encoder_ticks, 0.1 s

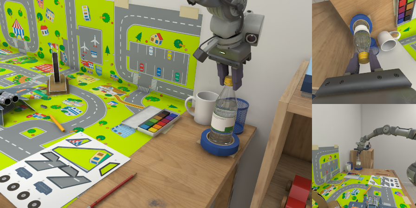R joints 28 67 1 45 6 47 -16, 707 -335 208, 36 -9 -93, 26 97 1, 30. Torso joints 153. Camera -15 -534 483, 77 46 -44, 53 -84 6
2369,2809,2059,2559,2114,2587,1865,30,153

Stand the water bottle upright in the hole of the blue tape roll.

2368,2810,2059,2559,2113,2586,1865,52,153
